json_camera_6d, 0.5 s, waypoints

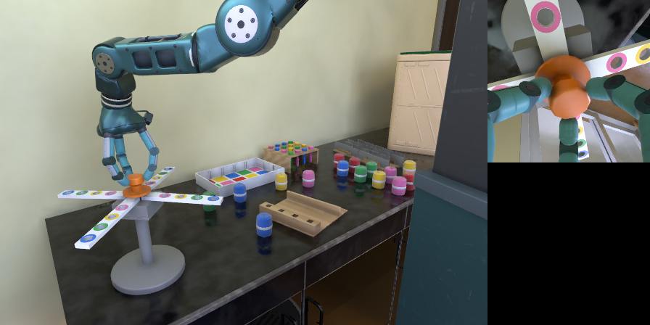R -237 29 676, 20 97 12, 60 -2 -80, 36, tips 0 -26 153, 23 13 153, -23 13 153. Base. Camera 475, -4 -95 -32
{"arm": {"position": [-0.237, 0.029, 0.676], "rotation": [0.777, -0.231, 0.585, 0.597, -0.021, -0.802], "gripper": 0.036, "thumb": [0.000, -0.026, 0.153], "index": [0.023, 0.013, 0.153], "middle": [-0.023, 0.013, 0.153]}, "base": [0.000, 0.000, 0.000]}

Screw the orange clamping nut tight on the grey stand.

{"arm": {"position": [-0.237, 0.029, 0.676], "rotation": [0.778, -0.224, 0.587, 0.596, -0.032, -0.802], "gripper": 0.017, "thumb": [0.000, -0.012, 0.149], "index": [0.007, 0.004, 0.147], "middle": [-0.010, 0.005, 0.148]}, "base": [0.000, 0.000, 0.000]}
